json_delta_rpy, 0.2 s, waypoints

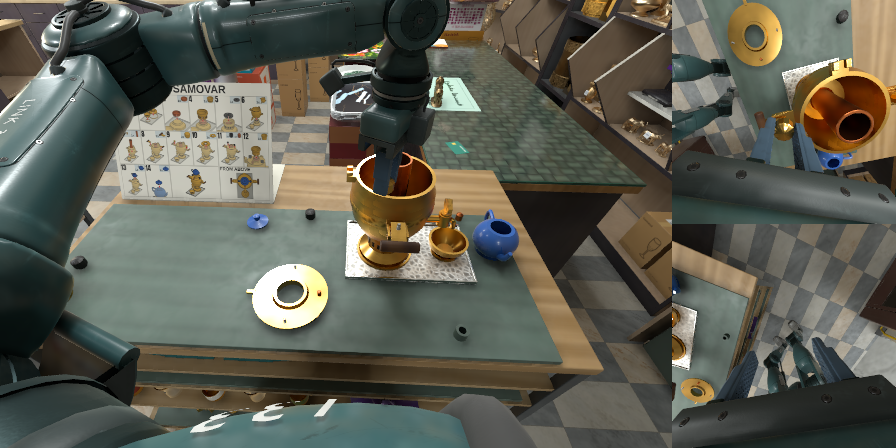R 335 -288 311, -1 0 -100, -57 -82 0, 72. L 475 111 274, 0 1 -100, 99 -12 0, 24. Base. Head 23 44. Camera 105 32 544, 66 28 -70, 39 -92 0

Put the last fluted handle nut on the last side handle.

{"right": {"position": {"x": 0.1, "y": 0.1, "z": 0.1}}, "left": {"position": {"x": -2.5, "y": -23.3, "z": -15.8}, "rotation": {"roll": 0.0, "pitch": -0.5, "yaw": 11.0}, "grip": 0.17}}
